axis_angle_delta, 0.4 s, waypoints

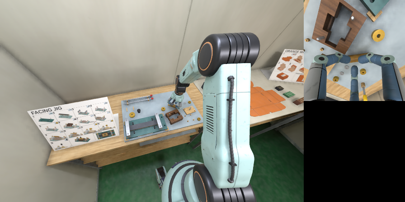R 456 -98 73, 0 1 -100, 98 20 0, 21, tips 0 -19 132, 16 9 133, -16 10 133. Base. Camera 44 192 734, 59 -15 -79, -24 -97 0

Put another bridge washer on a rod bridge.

position: 3.0 -11.4 -3.1; rotation: -0.91 -0.39 -0.16 0.4; gripper: 2.1; index: -0.1 -0.1 0.0; middle: 0.0 0.0 0.0
base: 0.0 0.0 0.0
